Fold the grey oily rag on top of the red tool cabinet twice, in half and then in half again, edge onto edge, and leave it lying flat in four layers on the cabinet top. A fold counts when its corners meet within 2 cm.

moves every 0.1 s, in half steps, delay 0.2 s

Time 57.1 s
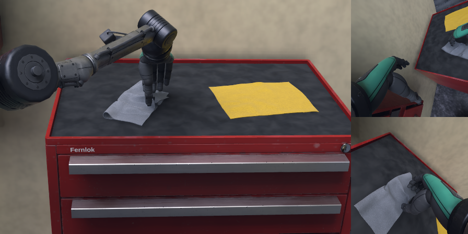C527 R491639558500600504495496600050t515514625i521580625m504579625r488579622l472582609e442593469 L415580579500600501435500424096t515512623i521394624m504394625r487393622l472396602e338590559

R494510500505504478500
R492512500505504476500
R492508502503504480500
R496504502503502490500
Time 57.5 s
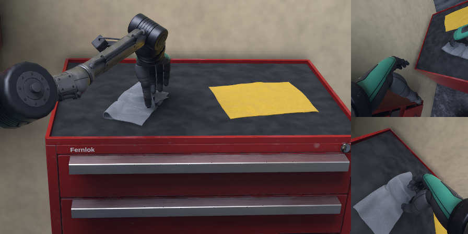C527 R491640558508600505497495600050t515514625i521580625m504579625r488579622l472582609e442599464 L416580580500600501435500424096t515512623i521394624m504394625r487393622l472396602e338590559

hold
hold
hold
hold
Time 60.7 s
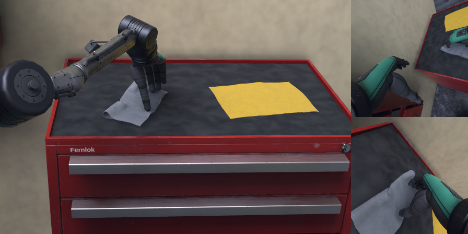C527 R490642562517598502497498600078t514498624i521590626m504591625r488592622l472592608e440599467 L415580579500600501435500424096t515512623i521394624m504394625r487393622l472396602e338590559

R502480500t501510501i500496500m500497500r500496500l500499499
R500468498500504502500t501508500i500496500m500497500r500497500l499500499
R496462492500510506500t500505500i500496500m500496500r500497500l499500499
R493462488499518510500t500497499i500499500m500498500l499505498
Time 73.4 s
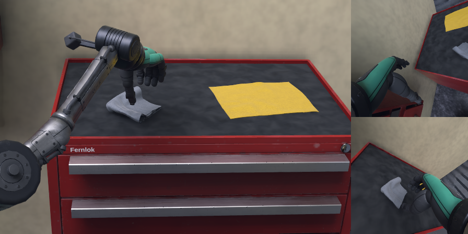C527 R486627537506596528529472591050t515514624i521580625m504580625r488577622l472581610e441617431 L415580579500600501435500424096t515512623i521394624m504394625r487393622l472396602e338590559

R560492502483498517500
R532496502
R512498501496500502500
hold
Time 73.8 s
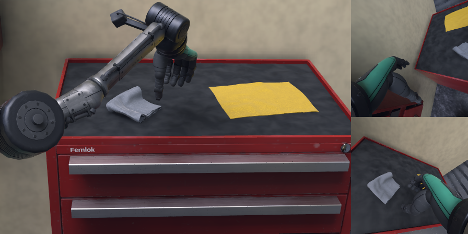C527 R501624536488599511530493595053t515513624i521581625m504581625r488582622l473584610e448603446 L416580579500600501435500424096t515512623i521394624m504394625r487393622l472396602e338590559

hold
hold
R481506513498506498500t500498500i500502500m500501500r500502500l500502500
R458514530494514494500
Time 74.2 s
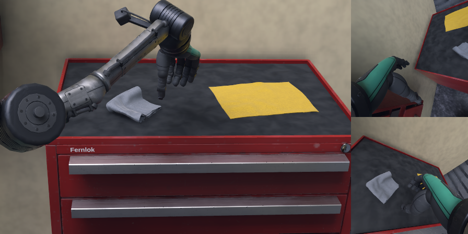C527 R501624536488599510530494595053t515513624i521581625m504581625r488582622l473584610e449601448 L415580579500600501435500424096t515512623i521394624m504394625r487393622l472396602e338590559

R435520546491520491500m500501500r500501500
R427522554489524489500
R420524559489526489500
R420528557489526489500
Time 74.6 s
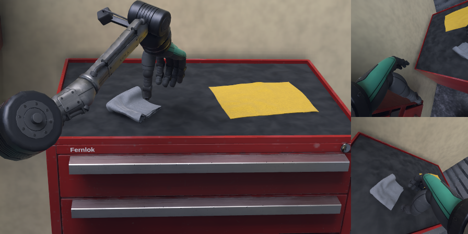C527 R493627543493600507539497592056t515511624i521583625m504582625r487583622l473586610e447604448 L416580579499600501435500424096t515512623i521394624m504394625r487393622l472396602e338590559

R435540544492518494500
R456550529496510496500
R477550515
R488538507
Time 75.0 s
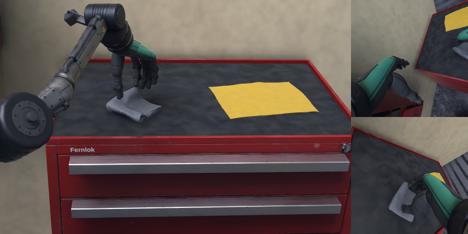C527 R479634553500600500552500585057t515511624i521583625m504582625r487583622l473586610e442608455 L415580580500600501435500424096t515512623i521394624m504394625r487393622l472396602e338590559

R496520502
hold
R500500498
hold
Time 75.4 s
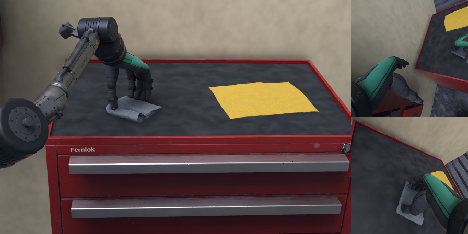C527 R477641554500600500553500585057t515511624i521583625m504582625r487583622l473586610e439611455 L416580579500600501435500424096t515512623i521394624m504394625r487393622l472396602e338590559

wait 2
R500500500t501499500
R500504500
R498506500
R498508500
R500508500
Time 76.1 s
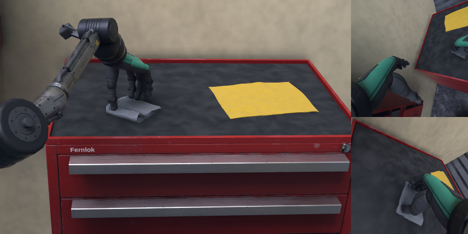C527 R477641554500600500553500585057t515511624i521583625m504582625r487583622l473586610e439611455 L415580579500600501435500424096t515512623i521394624m504394625r487393622l472396602e338590559

R500510500
hold
Rm500501500
Ri501500500
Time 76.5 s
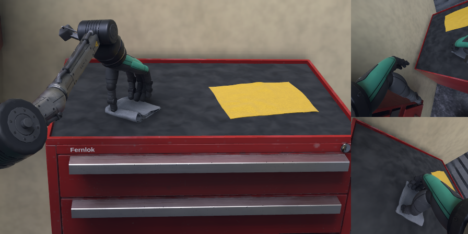C527 R477642554500600500553500585057t515510624i521583625m504582625r487583622l473586610e439612455 L415579579500600501435500424096t515512623i521394624m504394625r487393622l472396602e338590559

Rt500501500
Rm500501501
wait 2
R500484500
R502464498t500498501i500503500m500504501r500503500l500502500
R515440491506504504500t500491501i500508500m500510500r500508500l500505499
R529432478511508511500t500486500i500513500m500513499r500513500l500509497
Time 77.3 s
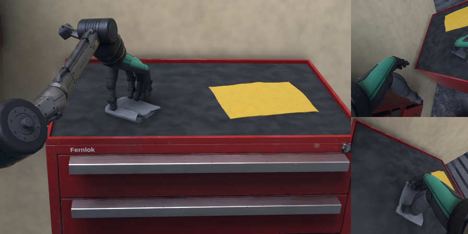C527 R477641554500600500553500585057t515511624i521583625m504583626r487583622l473586610e439611455 L415580579500600501435500424096t515512623i521394624m504394625r487393622l472396602e338590559

R557444459523514523500t500487499i500513500m500512499r500513500l500511496
R580470443532518534500
R596490434538522540500
R598494432538524542500
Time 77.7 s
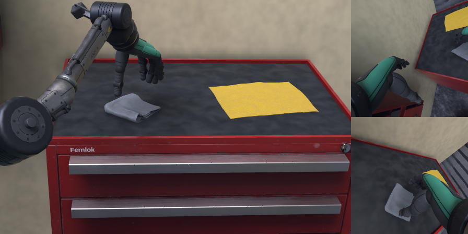C527 R484629549490599511559497581086t515497624i522598626m504598625r487598622l473597606e442609453 L415580580500600501435500424096t515512623i521394624m504394625r487393622l472396602e338590559

R596494432538524542500
R594494434538522540500
R590496435536522538500
R584496441534522536500
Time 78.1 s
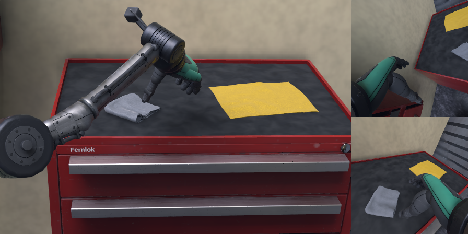C527 R502627537467586540572496569090t515495624i522599625m504599625r487600622l473599605e444611444 L416580579500600501435500424096t515512623i521394624m504394625r487393622l472396602e338590559

R569498452528518530500
R550498465521512521500
R525498481511508511500
R508498492
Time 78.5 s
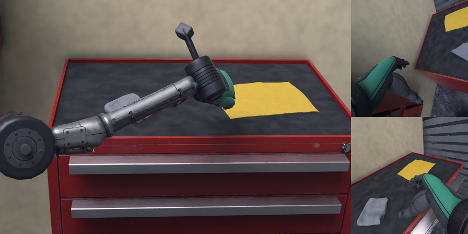C527 R517625526456565562581499558090t515495624i522599625m504599625r487600622l473599605e446608441 L416580579500600501435500424096t515512623i521394624m504394625r487393622l472396602e338590559

hold
hold
hold
R480502507491496489500t500507500i499495500m500494500r500495500l500498501
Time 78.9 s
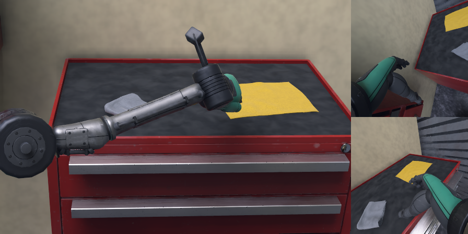C527 R520625525456561565583500556090t515495624i522599625m504599625r487600622l473599605e447607441 L415580579500600501435500424096t515512623i521394624m504394625r487393622l472396602e338590559

R459504516479490481500t500513500i499489500m500488500r500489500l500493503
R445504521473488474500t500513500i500489500m500488500r500489500l500492504
R445502521475488474500t500512500i500489500m500488500r500489500l500491503
R443504521475488474500t500513500i500489500m500488500r500488500l500490501
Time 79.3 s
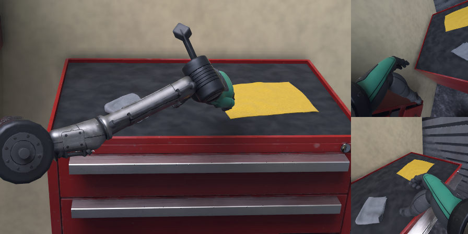C527 R515626527459571558580498560072t515504624i521591626m504590625r487592622l472595607e446609440 L416580579499600501435500424096t515512623i521394624m504394625r487393622l472396602e338590559

R445504521475488474500t500512500i500489500m500488500r500488500l500489500
R445506521475488474500t500510500i500489500m500488500r500488500
R447504521475490474500t500508500m500495500r500495500l500491499
R445504521473490474500t500502500i500494500m500495500r500494500l500495500
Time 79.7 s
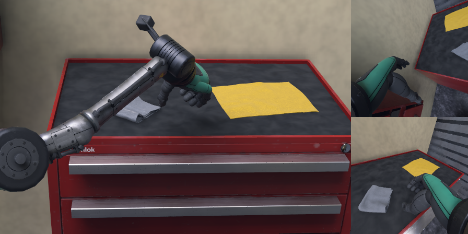C527 R504627530469586541575495566043t515519624i521577626m504575625r487577622l473580609e444613438 L415580579500600501435500424096t515512623i521394624m504394625r487393622l472396602e338590559

R445504521474488472500t500502500i500496500l500495500
R445506521476488472500t500502499i500497499l500497500
R445508521475488474500t500501500i500499500l500498500
R445512521473488474500t500503500i500498500m500499500
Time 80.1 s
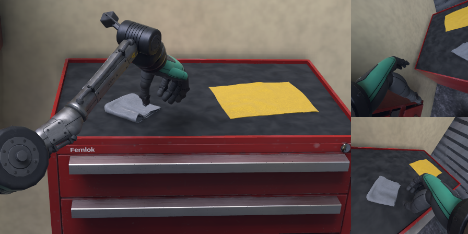C527 R495629533482595525569495572031t515523624i521570626m504569625r487570622l473573609e443613438 L415580579500600501435500424096t515512623i521394624m504394625r487393622l472396602e338590559

R449516519473488474500t501508499i500495499m500498499
R463530514481492481500t500500501i501500500m500501500
R478542507t500497500i500502500m500501500
R490548501
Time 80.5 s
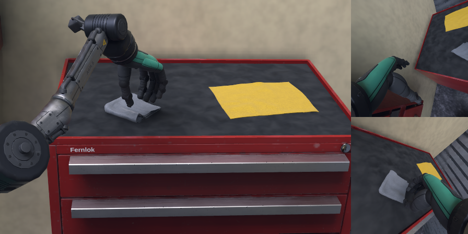C527 R485632537499600506562496578025t515527624i521567625m504568625r487569622l473572609e443614440 L415580579500600501435500424096t515512623i521394624m504394625r487393622l472396602e338590559

R498540500t500498500
R500524500
hold
hold
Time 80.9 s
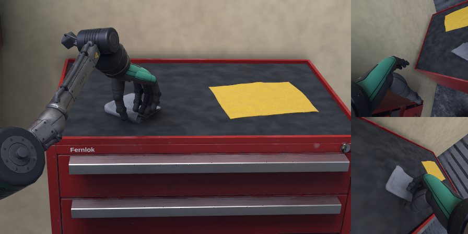C527 R482641537502600502561497579029t515525624i521569625m504569625r487569622l473572609e441616440 L416580579500600501435500424096t515512623i521394624m504394625r487393622l472396602e338590559

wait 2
Rt500503500i500498500m500498500r500497500l500497500
Rt500505500i500496500m500496500r500494500l500495500
Rt500505500i500496500m500496500l500495500
Rt500505500i500496500m500496500r500494500l500495500
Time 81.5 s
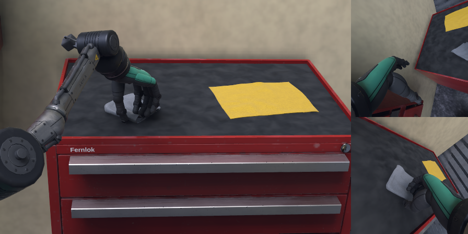C527 R482641538502600502561497579026t515526624i521568625m504568625r487567622l473570609e440616440 L415580579500600501435500424096t515512623i521394624m504394625r487393622l472396602e338590559

Rt500504500i500496500m500496500r500494500l500495500
Rt500504500i500496500m500496500r500494500l500495500
Rt500504500i500496500m500496500r500494500l500495500
Rt500504500i500495500m500495500r500494500l500495500
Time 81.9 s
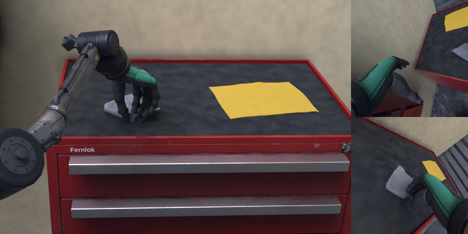C527 R482641538502600502561497579015t515532624i521562625m504562625r487560622l472563609e440616440 L415580579500600501435500424096t515512623i521394624m504394625r487393622l472396602e338590559

Rt500505500i500495500m500495500r500494500l500495500
Rt500505500i500495500m500495500r500494499l500495500
Rt500505500i500495500m500495500r500494499l500495500
Rt500506500i500494500m500495500l500495500
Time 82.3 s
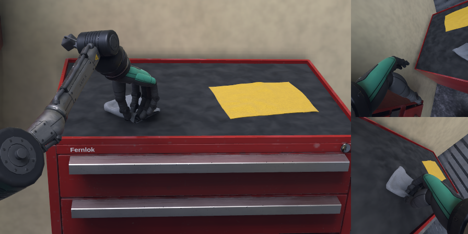C527 R482641538502600502561497579005t515536625i521557626m504557625r487552622l472557609e440616440 L415580579500600501435500424096t515512623i521394624m504394625r487393622l472396602e338590559

Rt500507500i500493500m500495500l500495500
Ri500492498m500494499
Rt501504498m500493499
Rt501511496i499494498m500497498
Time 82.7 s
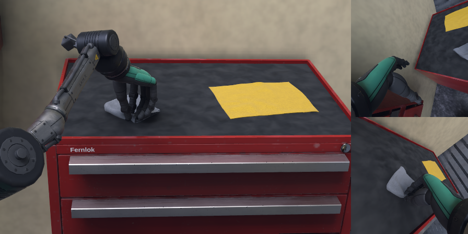C527 R482641538502600502561497579001t514537626i521554627m504553626r487547621l472551609e440616440 L415580579500600501435500424096t515512623i521394624m504394625r487393622l472396602e338590559

Rt502517495i499493498m500497498
Rt502521494i499492497m501497497
Rm501496498
hold
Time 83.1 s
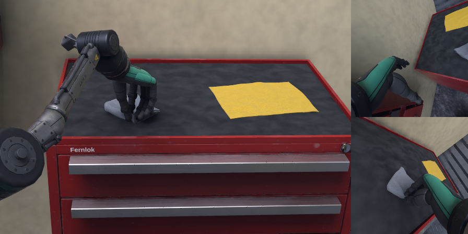C527 R482641538502600502561497579000t514537626i521550626m504551626r487547621l472549609e440616440 L415580579500600501435500424096t515512623i521394624m504394625r487393622l472396602e338590559

hold
R500498498t502516495i499493497m500497498r500502501l500501500
R498498496t501504498i500503500m500505499r499509501l499508501
R496498494t501491499i500514501m500513500r499516501l499518501
R494498494t501485499i500516500m500512499r500518500l500519500
R494496492t501485499i500516499m500512500l501512499
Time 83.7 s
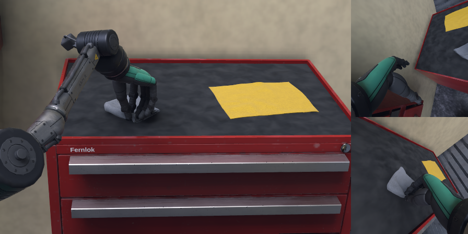C527 R482641537502600502561497579001t514539625i521554626m504555625r487553622l471554610e440616439 L415580579500600501435500424096t515512623i521394624m504394625r487393622l472396602e338590559

R492494492t500492500i500507499r501508499l501506499
R494478494i500502499
R498460496i500499500m500501500
R508440492504502504500t500495500i500505500m500505500r500506500l501506500
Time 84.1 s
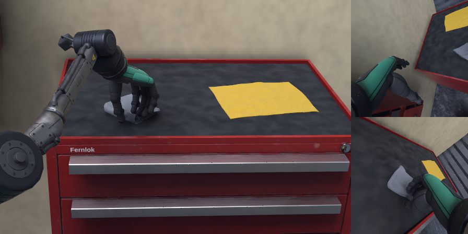C527 R481640535502600502561497579031t515524625i521570626m504569625r487569621l472571609e440617438 L415580579500600501435500424096t515512623i521394624m504394625r487393622l472396602e338590559

R523436489509504511500t500494499i500507500m500507500r500507500l501508500
R549450483521508523500l500506500
R569474478532512534500t500497500
R584490475538516538500
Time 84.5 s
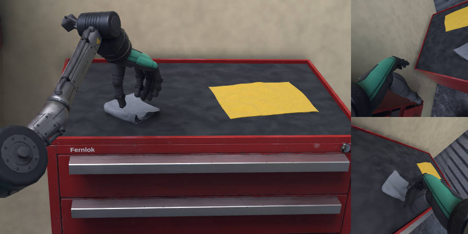C527 R483629534498600507563496578041t515519624i521575625m504575625r488576621l473578609e442614438 L415580580500600501435500424096t515512623i521394624m504394625r487393622l472396602e338590559

R588494475538518538500
R588496475538516538500
R586496477538516538500
R584498477538516538500
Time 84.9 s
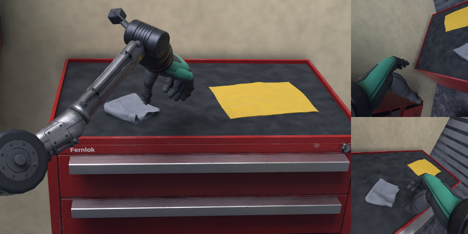C527 R499626530475591533572495569044t515517625i521576625m504576625r488577621l472579609e443614436 L416580579500600501435500424096t515512623i521394624m504394625r487393622l472396602e338590559

R582496477536516538500
R569498480530514532500
R553498487523512523500
R528500494513508513500
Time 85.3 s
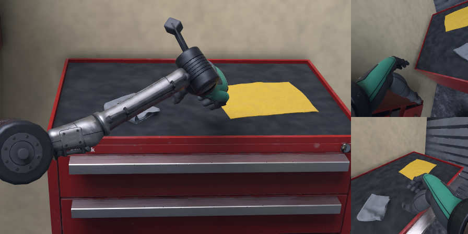C527 R513625527459573555579498562044t515517625i521577625m504576625r488577621l472579609e446610440 L415580579500600501435500424096t515512623i521394624m504394625r487393622l472396602e338590559

hold
hold
R498500498
hold
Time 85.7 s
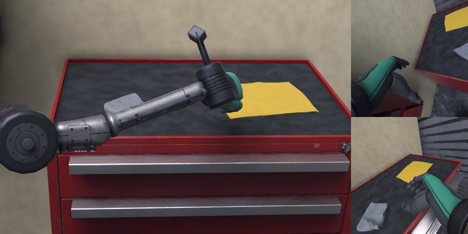C527 R520624526455561565582500557044t515517625i521577625m504576625r488577621l472579609e447606443 L416580579500600501435500424096t515512623i521394624m504394625r487393622l472396602e338590559

R488502503491496491500t500506500i500495500m500494500r500495500l500495500
R463504516479488475500i500489500m500489500r500489500l500489500
R442506525468482462500t500506500m500495500l500494500
R432506530464480458500t500505500i500495500m500495500r500496500l500495500
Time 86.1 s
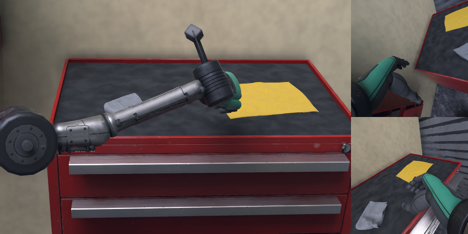C527 R519624525456563564582500557042t515518625i521575625m504575625r488576621l472577609e447607442 L416580579500600501435500424096t515512623i521394624m504394625r487393622l472396602e338590559

R432506530463480456500t500505500i500498500m500497500r500498500
R432508530463480456500t500501500m500499500
R432512528462478458500t500506498i500496499m500498499
R430512530462478458500t500502500i500499500m500499500
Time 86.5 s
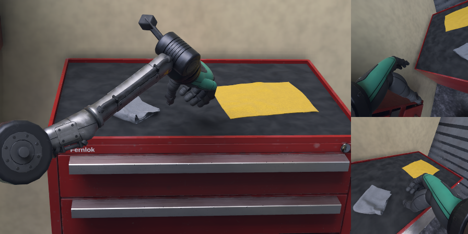C527 R506627531473589537571493570025t515526625i521566625m504566626r488566621l472569609e445611439 L415580579500600501435500424096t515512623i521394624m504394625r487393622l472396602e338590559

R430512530463478456500i500501500e502496508
R430512530463480456500e501494512
R438522524466482462500i500501500
R449536519474486470500
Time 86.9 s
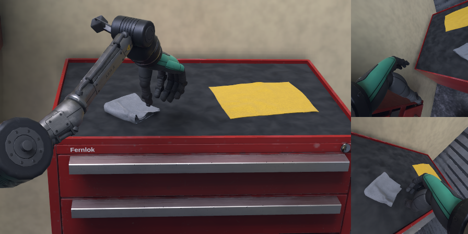C527 R494630536498600509558493581022t515528624i521565625m504565625r488566621l472568609e444611440 L416580579499600501435500424096t515512623i521394624m504394625r487393622l472396602e338590559

R467546510483490481500
R484548501
R496534498
R498518498
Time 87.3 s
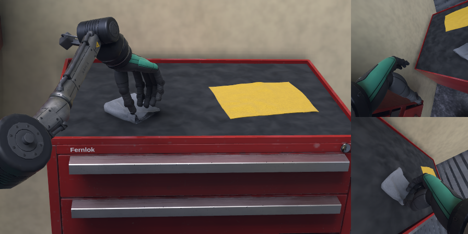C527 R486637538516599494550497587022t515528625i521565625m504565625r488566621l472568609e443612442 L415580580500600501435500424096t515512623i521394624m504394625r487393622l472396602e338590559

hold
hold
R500498500
hold
hold
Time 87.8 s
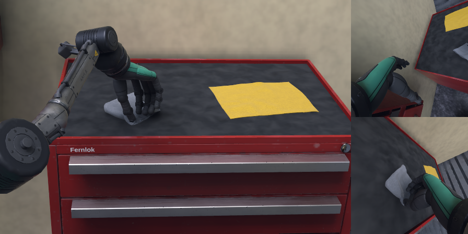C527 R485641538517598493549498587022t515528625i521565625m504565625r488566621l472568609e442614441 L415580579500600501435500424096t515512623i521394624m504394625r487393622l472396602e338590559

hold
R502498498
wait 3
R498500500
R498502500
R498506500
R500506500
